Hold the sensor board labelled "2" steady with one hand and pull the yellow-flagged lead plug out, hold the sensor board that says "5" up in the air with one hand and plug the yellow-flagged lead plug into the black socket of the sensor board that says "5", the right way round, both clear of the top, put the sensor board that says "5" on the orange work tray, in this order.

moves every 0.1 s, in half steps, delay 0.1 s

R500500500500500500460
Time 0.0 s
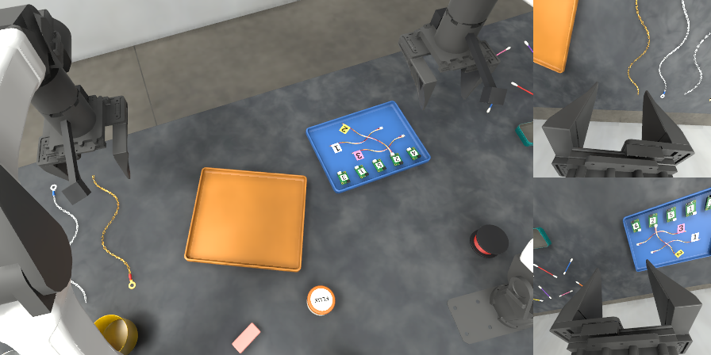C563 R574636355499600499403499476075 L432638319501600500403501475075

R487502491502500501460
R467504474502500504460
R442520447502502504480
R416538418501502506500
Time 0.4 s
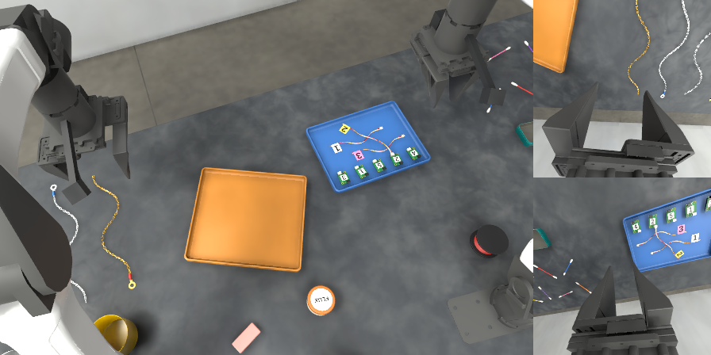C563 R574637354499600499403499476033 L432638319501600501403501475075

R403552408502502504500
R406566418
R425578443504506505500
R447590468501510503500
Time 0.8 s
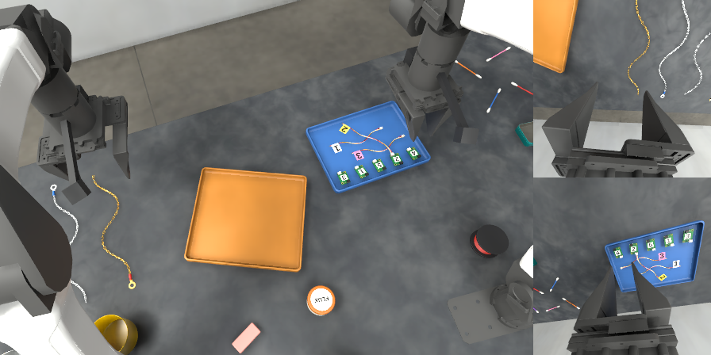C563 R564643341500600494404499473030 L432638319501600501403501475075

R465578488
R474556502503508502500
R483538507
hold
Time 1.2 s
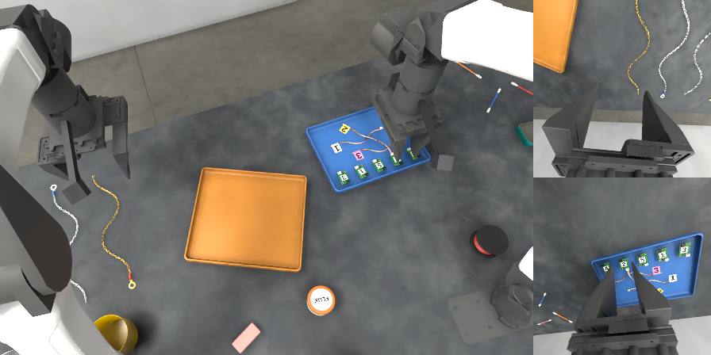C563 R559653336500600494403498476030 L432638319501600501403501475075

hold
hold
hold
hold
R499522494496500502500
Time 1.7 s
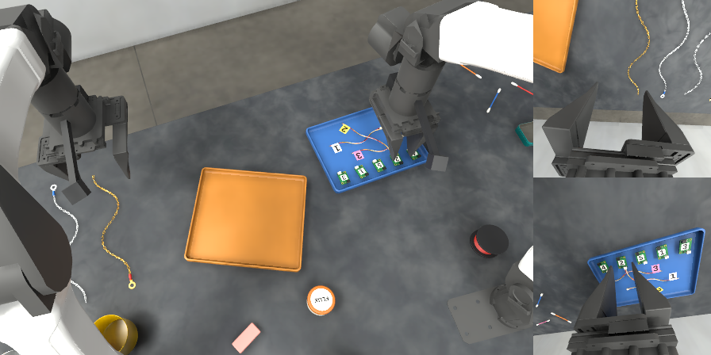C563 R558654338499600496403498476030 L432638319501600501403501475075

R502530494
R505540493495498504500
R505548493497498505500
R502550497
R500550500
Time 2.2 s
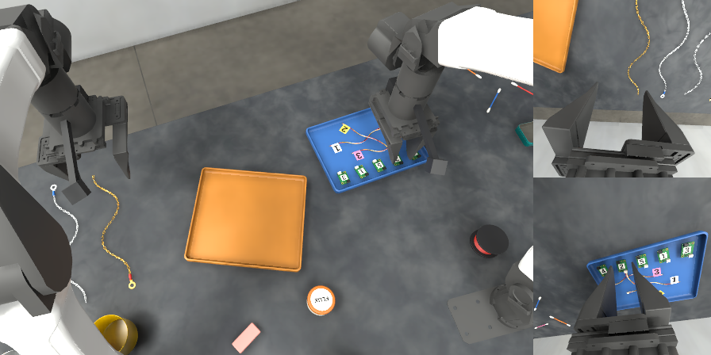C563 R559656337499600495403497476030 L432638319501600501403501475075

R501546503
R499538504
R501530503
hold
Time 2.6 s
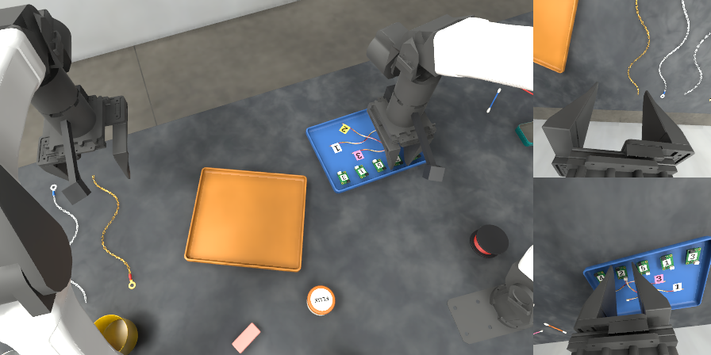C563 R559660336498600495403497476030 L432638319501600501403501475075

hold
R501528503
hold
hold
hold
R499524512
R499518519502500504500
R498518520
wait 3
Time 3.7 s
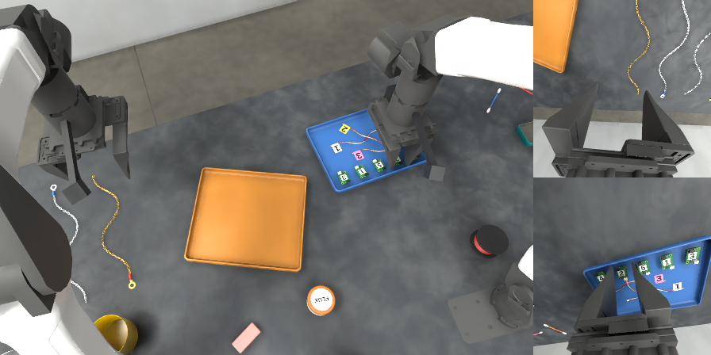C563 R559660336497600494403496476030 L432638319501600501403501475075

hold
hold
hold
R500518522
R498520523
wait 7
R499496516
R499478512506500502500
R502480511509502501500
R504490512513506499500
R506506509509506497500
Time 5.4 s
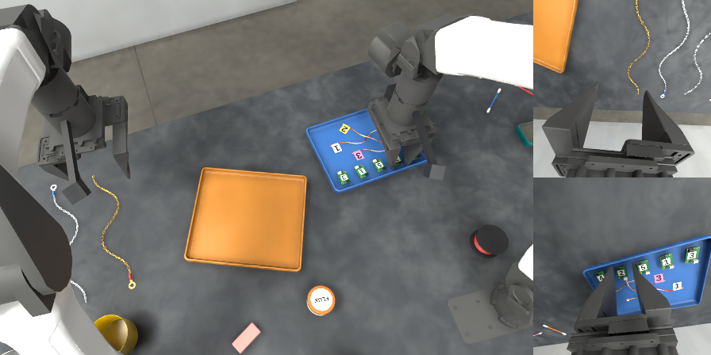C563 R559660337497600494403495476030 L432638319501600501403501475075

R507520505505506496500
R509528501
R508528498501504496500
R506524502
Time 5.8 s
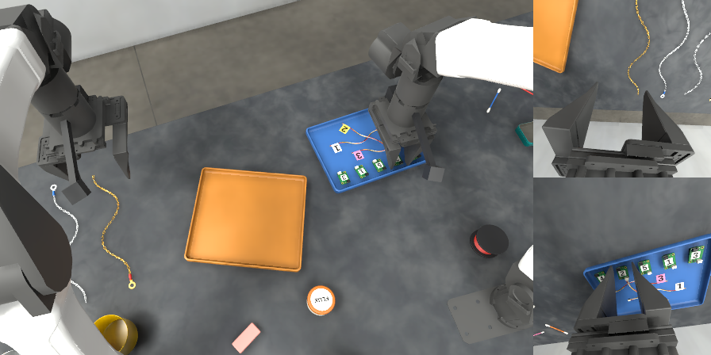C563 R559661337497600496403497477030 L432638319501600501403501475075

hold
hold
hold
hold
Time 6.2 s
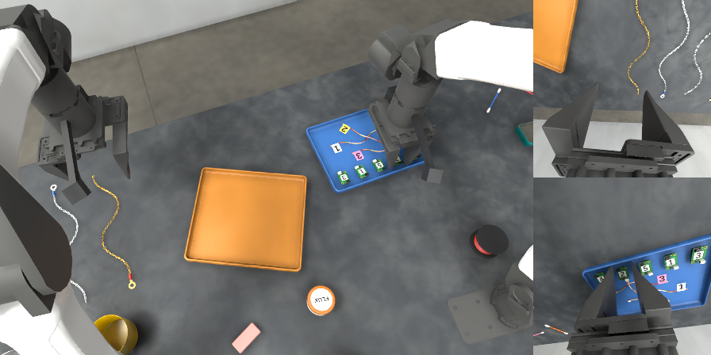C563 R559662337497600497403497477030 L432638319501600501403501475075

hold
hold
R507514497497502498470
hold
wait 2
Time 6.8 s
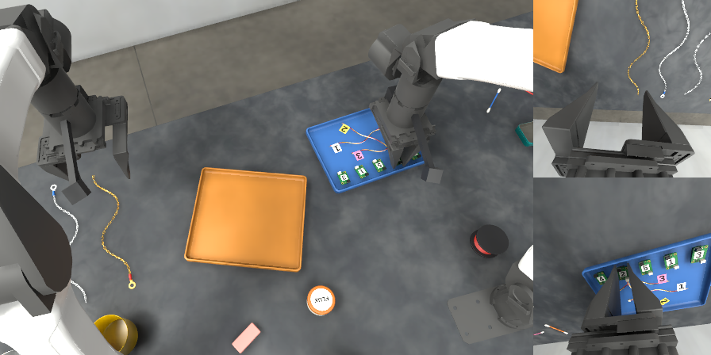C563 R559662337497600497403497477017 L432638319501600501403501475075

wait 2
R505488503501502498500 L514492505510502500460
R504456508506502502500 L530484509520504499460
R497410508510492502500 L548476511534508500464
R485366507517482504500 L564464513549512500500
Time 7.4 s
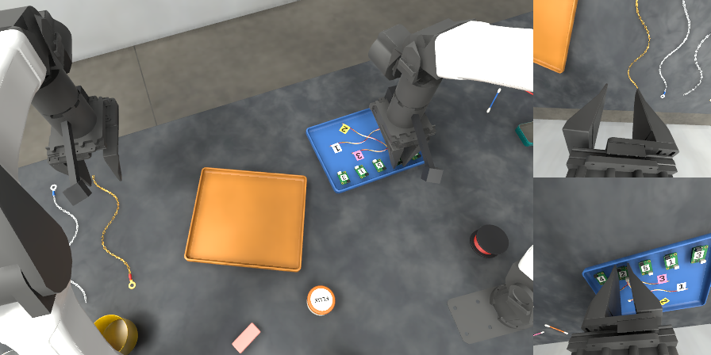C563 R559662337498600496403497477017 L433638319501600501403502476035

R466356513529462511500 L577454522559516499500
R453370511541442514500 L582452530566516497500
R441402501546426515500 L581456537567516495500
R439432494548418511500 L580464539568516493500
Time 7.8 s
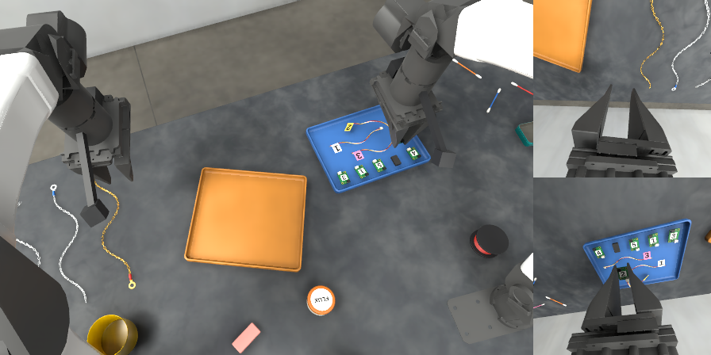C563 R555645340491599509406495465017 L442633318501598521401505484032

R436446504554416510500 L579464537566516492500
R436452514560414512500 L578462539567518491500
R434450525565414511500 L578456539568518489500
R431446530570416512500 L578454539567520488500
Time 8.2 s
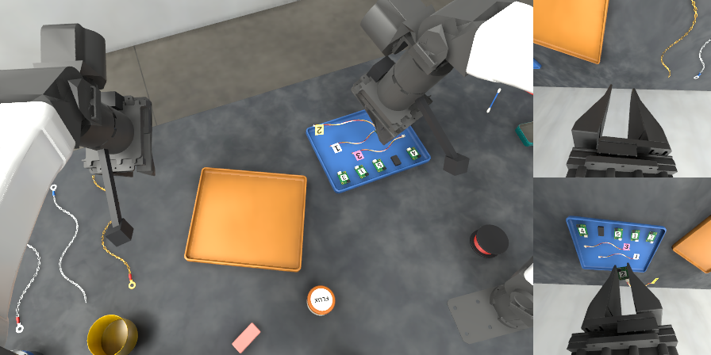C563 R547638337480596522424500435017 L451631320505590544401509494032

R428444533575416511500 L580454539568520486500
R426444536578418510500 L584454536566522485500
R426444534581420510500 L585454535565522484500
R421444533584422509500 L585454535566522482500
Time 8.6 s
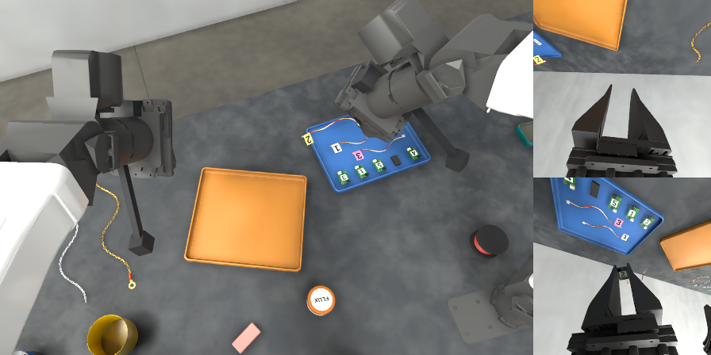C563 R538633339465586537450516415017 L460627322513576564401512505032

R417444532588424507500 L585450535564522481500
R413442530589428508500 L587448533565524480500
R409438527594428509500 L588448532565524480500
R406436527595430510500 L588446527565526477500
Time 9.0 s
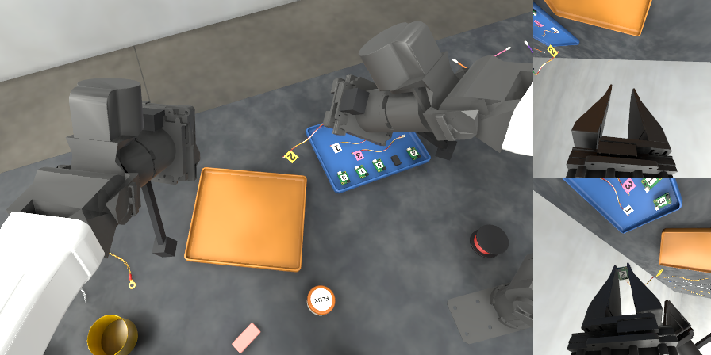C563 R529629340448572547478542412017 L470624324523559577403514518032

R400446528595432510500 L587446526565526477500
R397454529596436508500 L586446523564526474500
R397454526601440509500 L587454526561528474500
R399450520601444512500 L588464524558528477500
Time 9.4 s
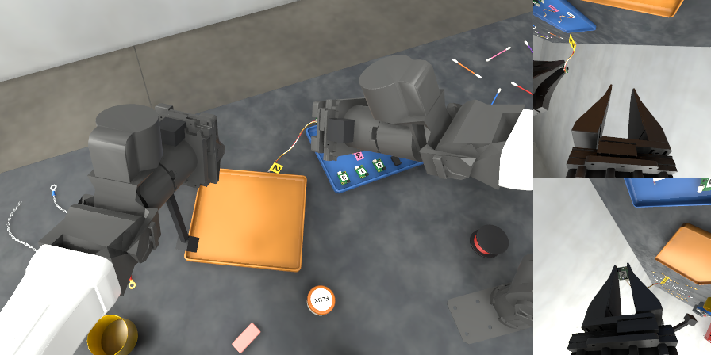C563 R519627342433553552499569428017 L480622326535539585406515531032

R405448517599450512500 L583464521555528477500
R417446515593456513500 L576464521550526476500
R432440511582464515500 L563468514543522481500
R444438507567472515500 L550468508536518483500
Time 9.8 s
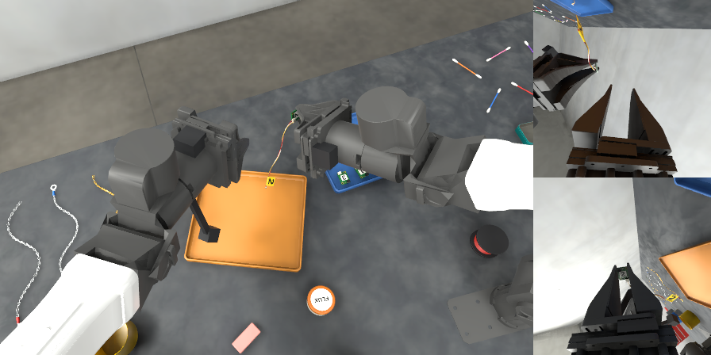C563 R510626343422536552509588453017 L488621329545521587411515542032

R458444500551480514500
L526472501521510488500
L518482498
hold
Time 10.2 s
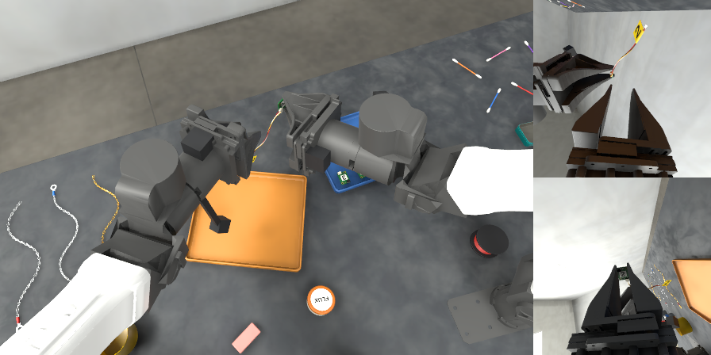C563 R504619345416517551507597479017 L493617330550506586414513549032

hold
hold
hold
L509512494498504499500
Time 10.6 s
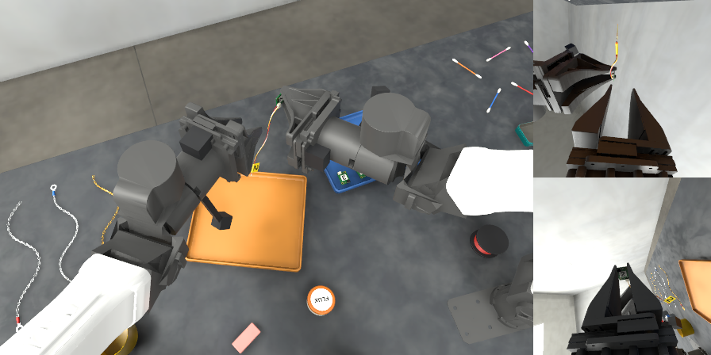C563 R503617345415514551505598482017 L493615330551503586414513550032

L509512494
hold
hold
hold
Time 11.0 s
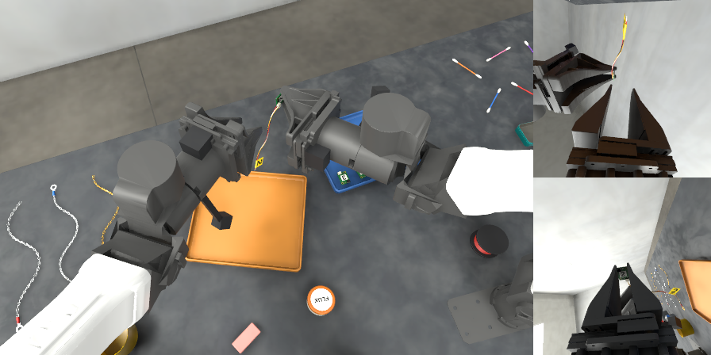C563 R503616345415513551505598482017 L493615330551503586414513550032

hold
hold
hold
hold
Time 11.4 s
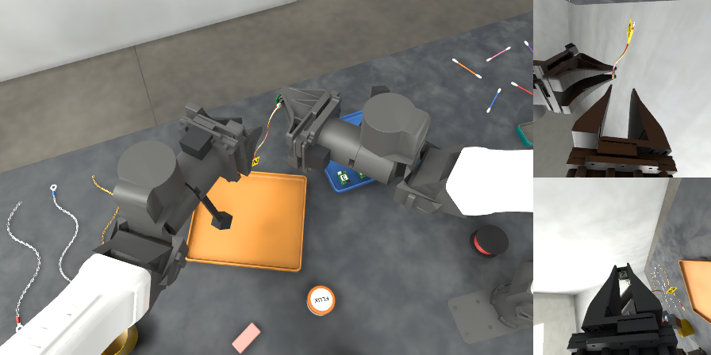C563 R503616345415513551505598482017 L493615330551503586414513550032

hold
hold
hold
hold
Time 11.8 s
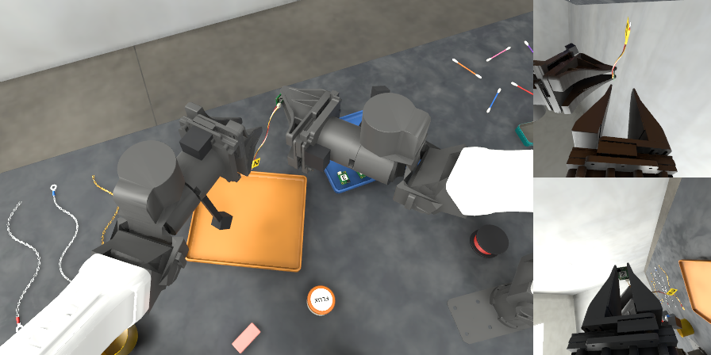C563 R503616345415513551505598482017 L493615330551503586414513550032

hold
hold
L512498504499502494488
L517486514501500491500
L527482521502502487500
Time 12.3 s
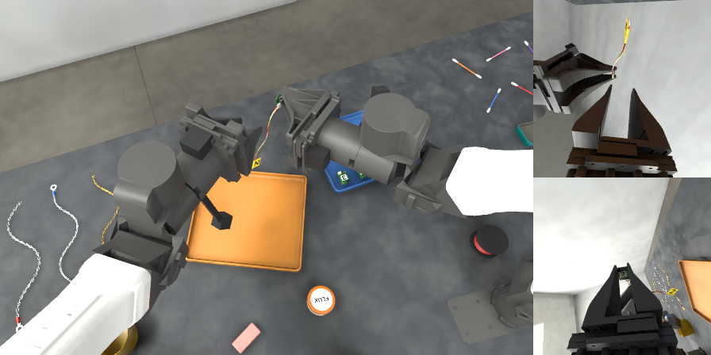C563 R503616345415514551505598482017 L493615330551503586414513550032

L538478526503502482500
L546468529503502478500
L549460531506502477500
L545460534506502477500
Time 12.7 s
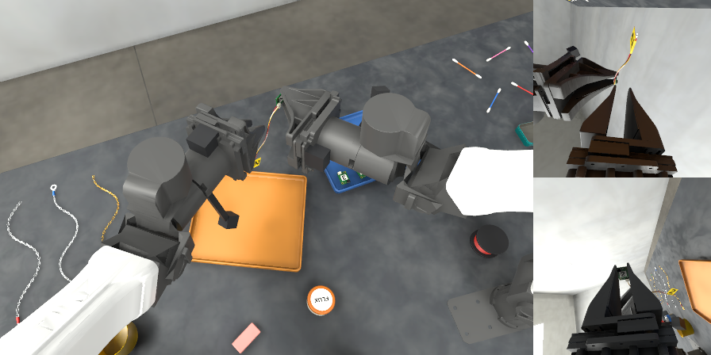C563 R503617345415514551505598482017 L496617332552504585415517551020

L538464533507500483496
L529470532
L522474528
L517476521506498492500
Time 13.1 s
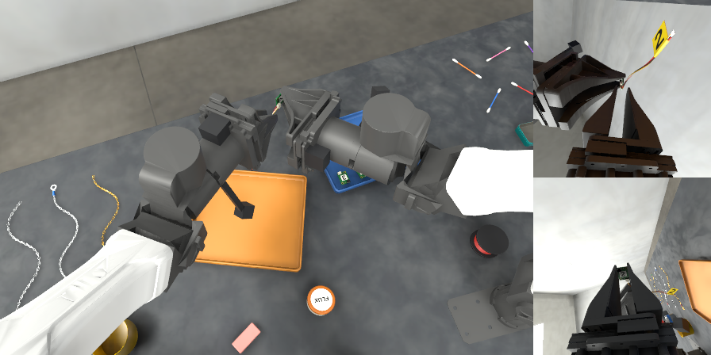C563 R503617345415514551505598482017 L501615335553500585417522552016

L511476515
hold
hold
hold
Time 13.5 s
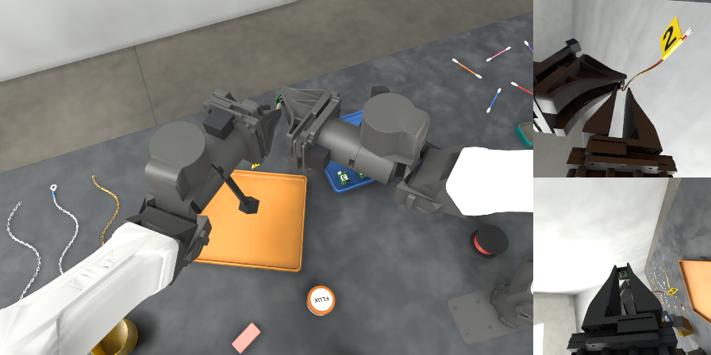C563 R503617345415514551505598482017 L502614337553499585417523552016

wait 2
R494504491 L508486503502500494500
R492498490503496499500 L507492497499502494500
R492496487
R492494487 L508492496
R491496489
hold
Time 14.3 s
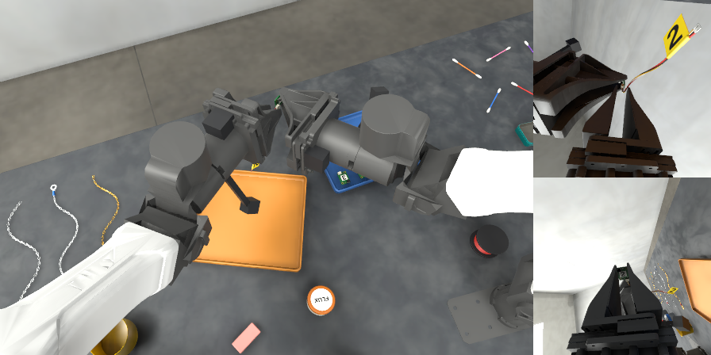C563 R503616344415514550505598483017 L502614337553499585418524551016

hold
L505494496499502497492
R496496495
hold
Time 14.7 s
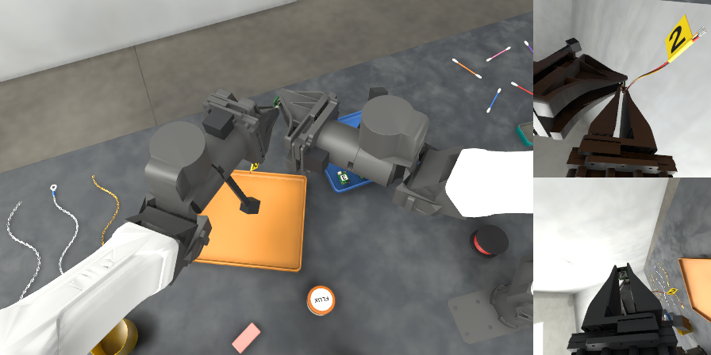C563 R503616344415514550505598483017 L502614337553499585418524551006

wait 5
R496494495506498499500 L505494496501502496500
R496492495 L505494496499502494500
R495492494
R493492493506498499500
hold
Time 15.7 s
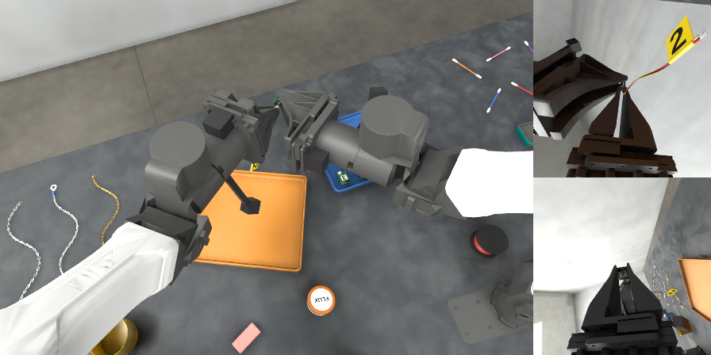C563 R503616344415513550506598483017 L502614337553499585418525551006

R492492490503496499500
R486492485502492501500 L503492499501500498500
R480492479501488503500 L499490502503500499500
R479492478
R479492478 L499490502503500499493
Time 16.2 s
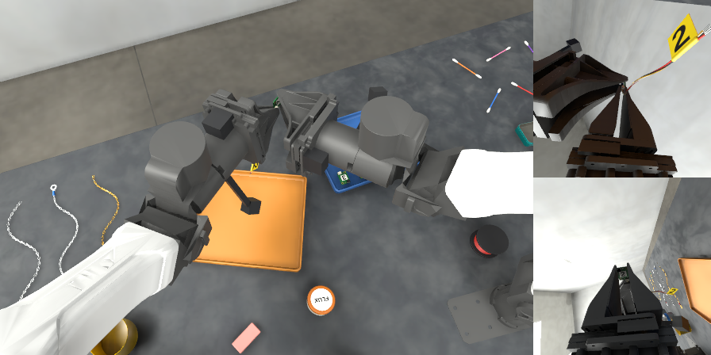C563 R502616343414513550506599484017 L502614337553499585418525551006

hold
hold
hold
hold
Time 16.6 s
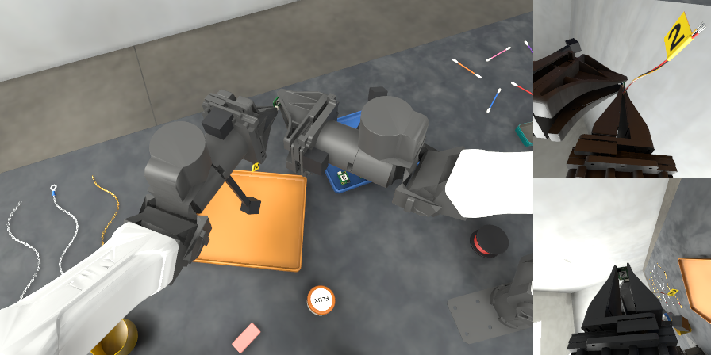C563 R502616343414513549506598484017 L502614337552499585418525551002

hold
hold
R497496498502500501500 L500494493
R513498514500508500500 L498498489500502500500
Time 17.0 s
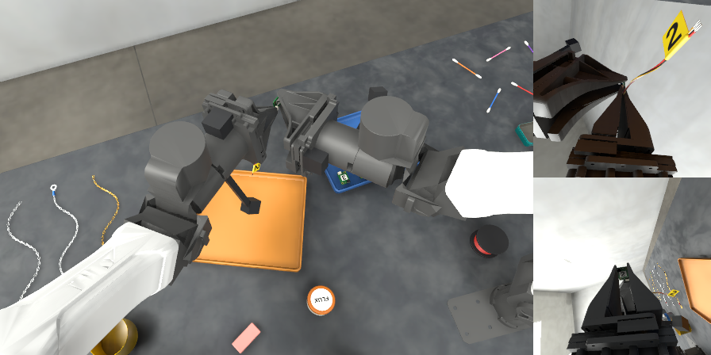C563 R502616343414513549506598484017 L502614337552499585418525551002

R521500522501514498500 L494500488
R525500527501516498500 L489500488
R525500527501516498500 L487500484
R521500522501514498500 L486500481
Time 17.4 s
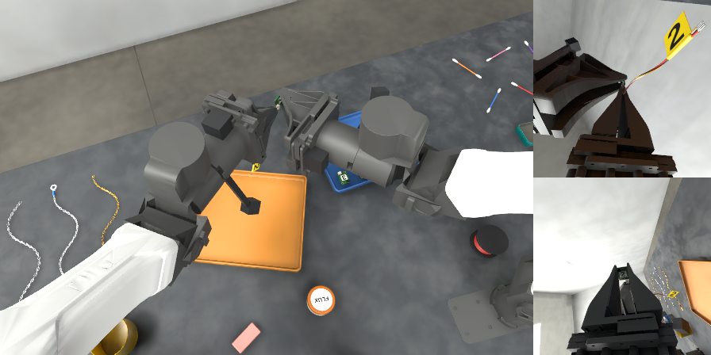C563 R504616345416514552506599484017 L502614337552499585418525551002

L484500477
R513500514 L481500472
R505500503500502500500 L479500464497500501500
R495498494500496500500 L478502458
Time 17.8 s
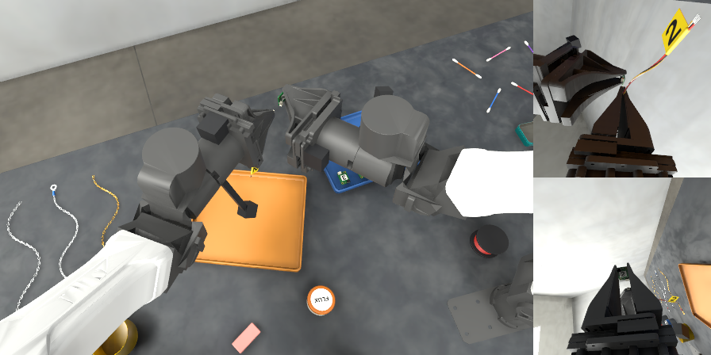C563 R505616346418514555506599484017 L500613335553498585418525551002

R486496485499490502500 L483504451
R479494478499486502500 L488508448
R480494476501486503500 L490512454
R484494481 L495516462
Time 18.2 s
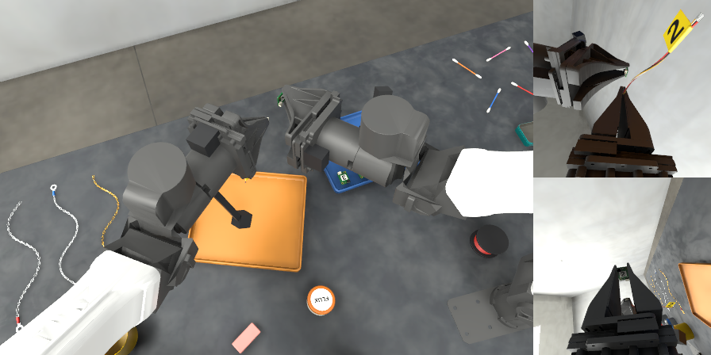C563 R504616346417514554506599484017 L498611330552497585418525552002

L495520472
L498520482
hold
hold
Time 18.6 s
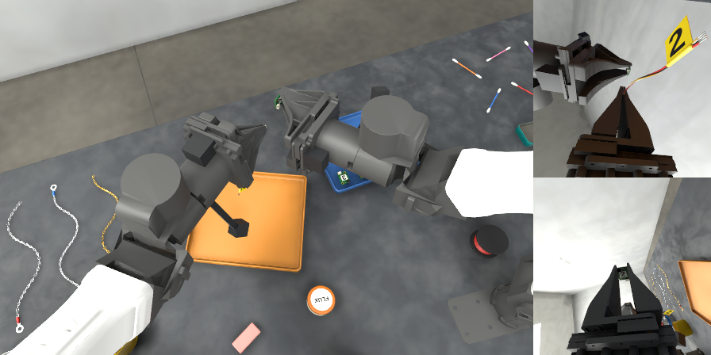C563 R503616344415513551506599484017 L498611326553497585418525552002

hold
hold
hold
hold
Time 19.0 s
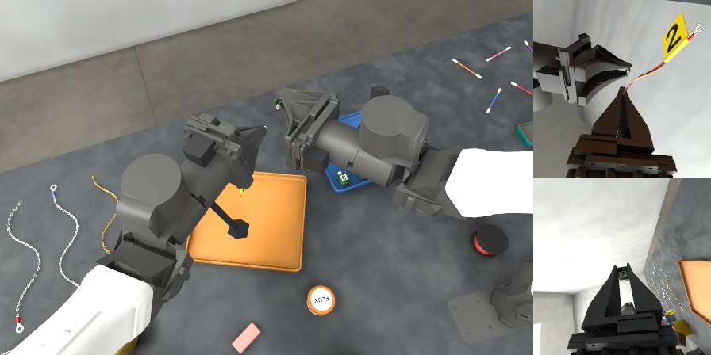C563 R503616344415513551506599484017 L498612326553498585418525552002

hold
hold
hold
R508488496489504502500
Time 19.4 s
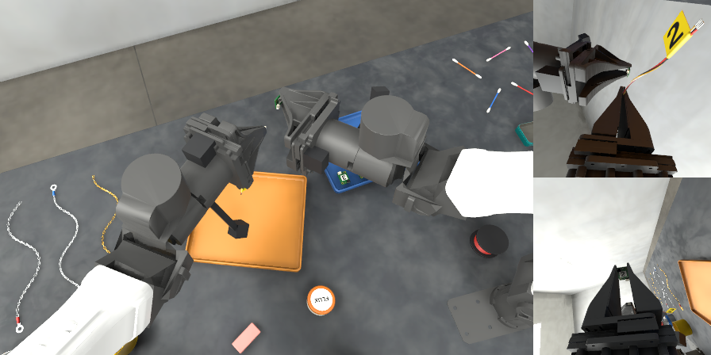C563 R503616344415513551506599484017 L498612326553498585418525552002

R524484500474512502500
R546490497453522501500
R565496494432532499500
R578504493418542499500
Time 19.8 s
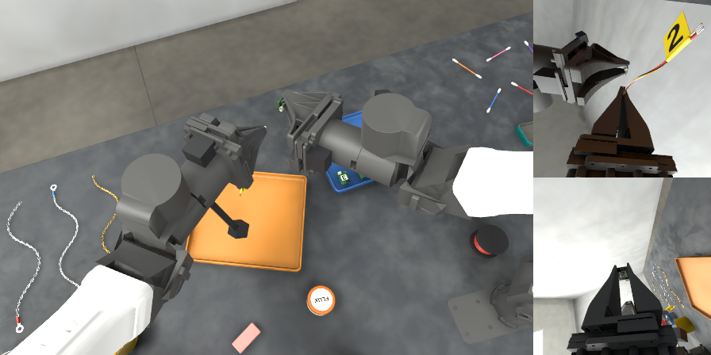C563 R505616344417518552506597476017 L498612326553498585418525552002

R587530490406550496500
R596570488397556487500
R603604489389562481500
R606614481387566480500
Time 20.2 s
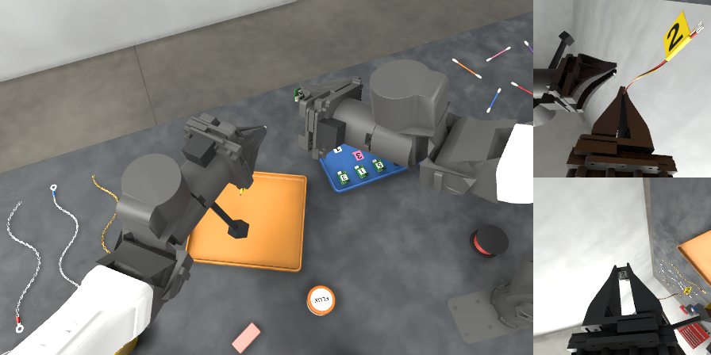C563 R512614344425534556498584446017 L498612326553498585418525552002

R604606472388568483500
R600596472393572486500
R599588469397576487500
R596578467401580488500
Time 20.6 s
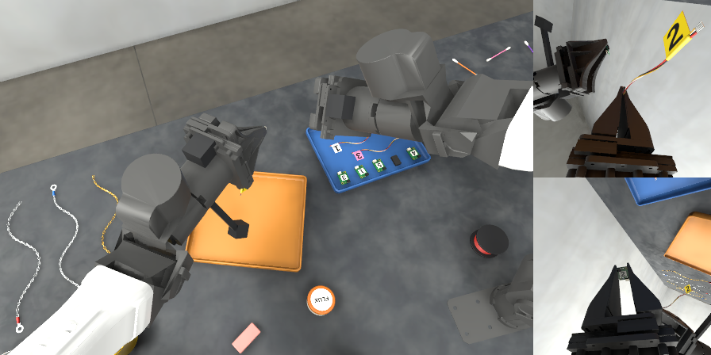C563 R523624345442562553484555418017 L498612326553498585418525552002

R593572464405582490500
R589568462409584491500
R589566459412586490500
R589562459416590488500
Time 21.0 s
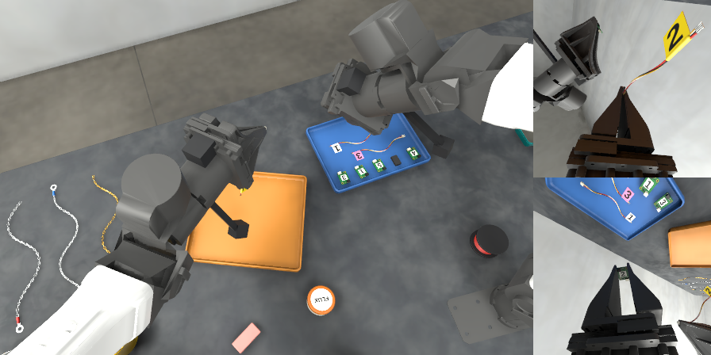C563 R534632344461581543457525413017 L498612326553498585418525552002

R588558461419592487500
R587556463423594485500
R584556463427594483500
R581556464429596483500
